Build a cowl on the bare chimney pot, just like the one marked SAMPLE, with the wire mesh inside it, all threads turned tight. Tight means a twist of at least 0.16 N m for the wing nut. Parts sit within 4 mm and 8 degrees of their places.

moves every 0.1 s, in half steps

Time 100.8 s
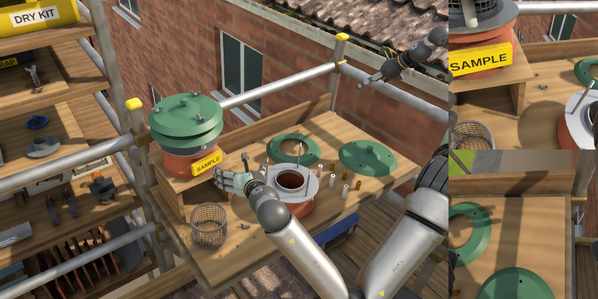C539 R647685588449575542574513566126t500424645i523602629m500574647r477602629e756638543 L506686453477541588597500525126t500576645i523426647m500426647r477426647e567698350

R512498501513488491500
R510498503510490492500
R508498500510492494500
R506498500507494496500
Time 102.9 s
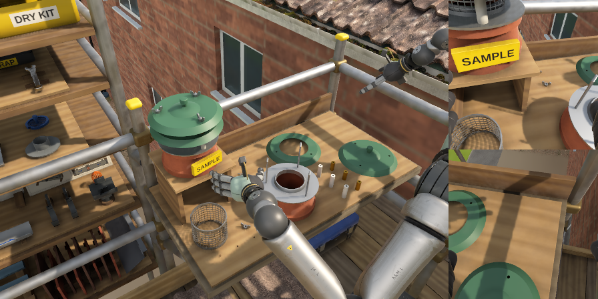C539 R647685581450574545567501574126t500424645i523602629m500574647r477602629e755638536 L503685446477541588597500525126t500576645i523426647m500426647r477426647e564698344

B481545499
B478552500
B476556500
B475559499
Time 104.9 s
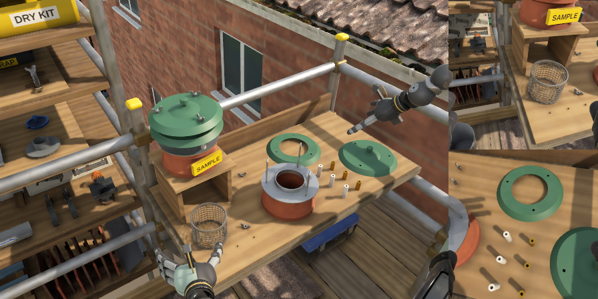C539 R617684515451574545568500574126t500424645i523602629m500574647r477602629e725638468 L473686380477541588597500525126t500576645i523426647m500426647r477426647e534698277

hold
R502506494500502500500t500501500
R499512489500504500500t500504500m500496500
R497518487500504500500t500507500m500493500
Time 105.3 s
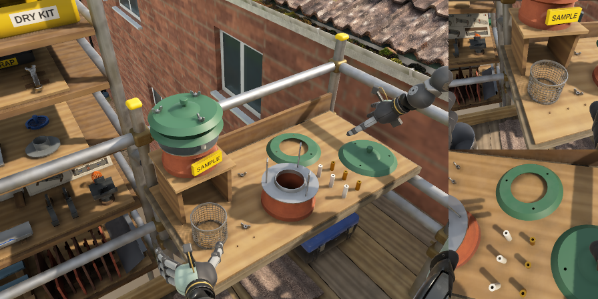C539 R617686514451574546569500572126t500427645i523602629m500571647r477602629e725638468 L473686380477541588597500525126t500576645i523426647m500426647r477426647e534698277

R498520485499504498500t500510500m500490500
R498524483499506498500t500511500m500490500
R497526481501508498500t500509500m500489500
R497530481500508500500t500507499m500489499
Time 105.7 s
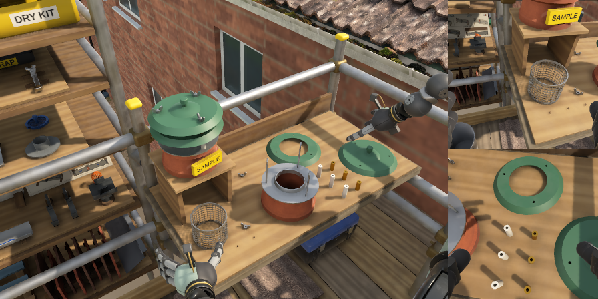C539 R616692511455575548572499569101t500439646i523602629m500558647r477602629e723639470 L473686380477541588597500525126t500576645i523426647m500426647r477426647e534698277

R495530480498508499500t500506499m500489499
R497530481499508498500t500506500m500490500
R495530478499508498500t500507500m500489500
R495530478499508498500t500508500m500489500
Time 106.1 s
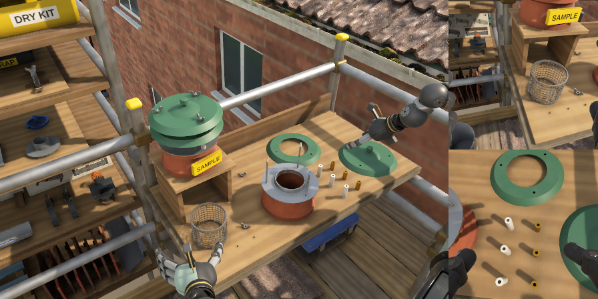C539 R615699507459576550576499565082t500445645i523602629m500545646r477602629e719639472 L473686380477541588597500525126t500576645i523426647m500426647r477426647e534698277

R497528481501508498500t500509500m500488500
R497530479501508498500t500509500m500488500
R497530479498508499500t500509500m500488500
R495530480498508499500t500509500m500488500
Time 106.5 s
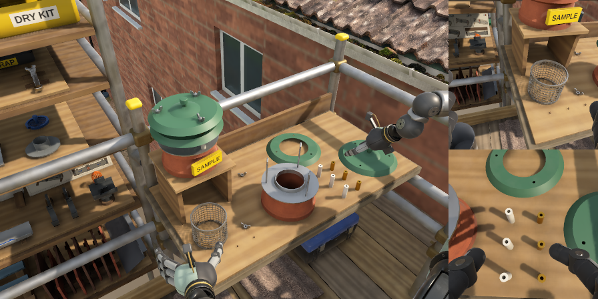C539 R614705503462577551580499560062t500453645i523602629m500533647r477602629e715640475 L473686380477541588597500525126t500576645i523426647m500426647r477426647e534698277

R497530481499508498500t500509500m500495500
R495530480499508498500t500509500m500495500
R495530480501508498500t500510499m500497500
R497530479501508498500t500511499e462500517
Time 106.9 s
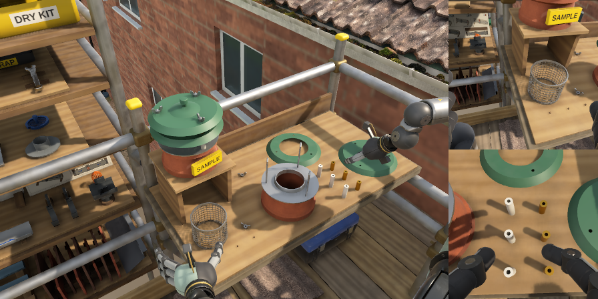C539 R613713499467578553584498555043t500465645i523602629m500525646r477602629e708641478 L473686380477541588597500525126t500576645i523426647m500426647r477426647e534698277

R497528479499508498500t500508500m500499500
R495528480498508499500t500507499i500499501m500488497r500499501
R497532481499508498500t500501500i500501500m500499500r500501500
R497532481499508498500t500502500
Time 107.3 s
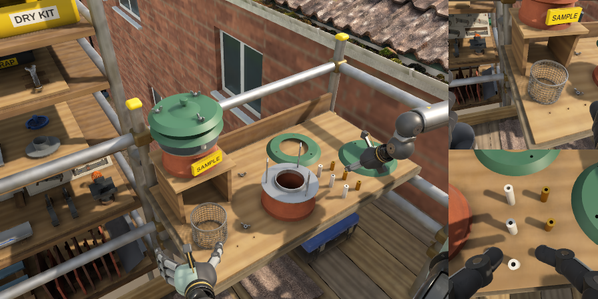C539 R612718495471579554586497550030t500471644i523602629m500519645r477602629e700642481 L473686380477541588597500525126t500576645i523426647m500426647r477426647e534698277

R495530480501508498500t500504500i500500501m500499500r500500501
R495530478501508498500t500513497i500495504m500483494r500495504e447500513
R497530479498508499500t500502500i500499500m500502500r500499500e449488511
R497528481498508499500i500502498m500507502r500502498e446488510 Le498500501
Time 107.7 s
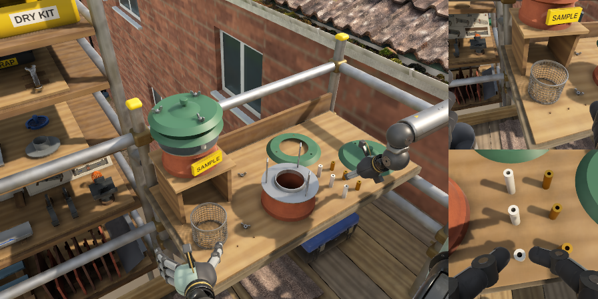C539 R611725491475579556589497545017t500478643i523598633m500513643r477598633e689642484 L473686380477541588597500525126t500576645i523426647m500426647r477426647e534698277

R497528481499508498500i500504496r500504496e442490507
R496522482499508498500t500498501e444492508
R500524485i500504496r500504496e455494505
R499518487500504500500i500504496r500504496e462492502
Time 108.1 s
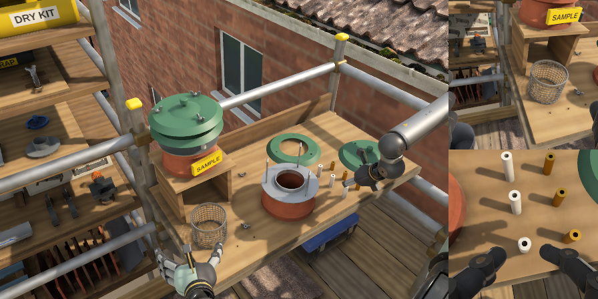C539 R610732487479580556591496540031t500474645i523598633m500524647r477598633e679640485 L473686380477541588597499525126t500576645i523426647m500426647r477426647e533698277

R499514489500506500500i500504496r500504496e462496502
R498512491e467492501
R502512492e477494502
R501504496500502500500r500506494
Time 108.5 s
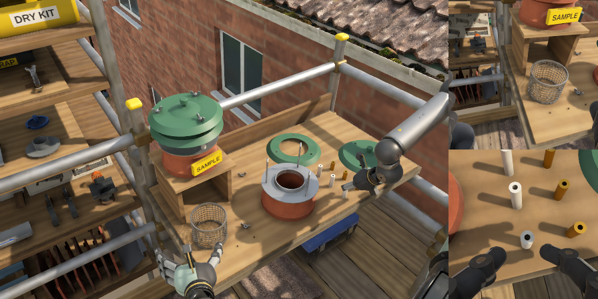C539 R609734486481580557592495538031t500474645i523598633m500524647r477598633e672639485 L473686380477541588597500525126t500576645i523426647m500426647r477426647e534698277

Ri500504496
hold
Rr500504496
R504500501
R504510516i500504496
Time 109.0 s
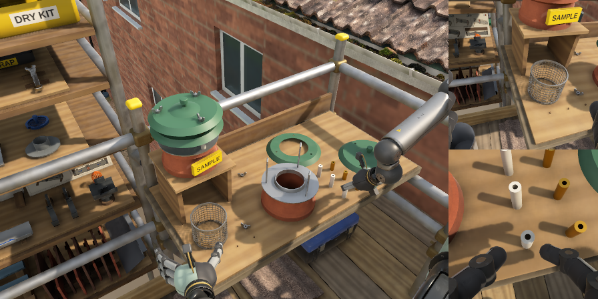C539 R609734486481580557593495537031t500474645i523598634m500524647r477599633e671639485 L473686380477541589597500525126t500576645i523426647m500426647r477426647e534698277

R502520530t500502500i500505495m500498500
R503526528t500501500
R504526516t500505499i500504497m500492498r500503497
R502528507t500503500i500505496m500498500r500504496
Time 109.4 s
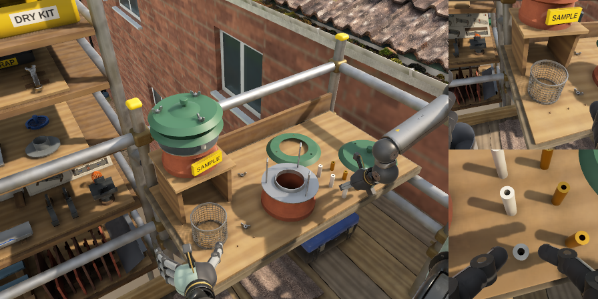C539 R609739491481580557593495537029t500475645i523598633m500522647r477598633e676642485 L473686380477541588597500525126t500576645i523426647m500426647r477426647e534698277

R501526502t500504499m500495499r500504497
R502516501t500500501m500502501r500505496
hold
hold
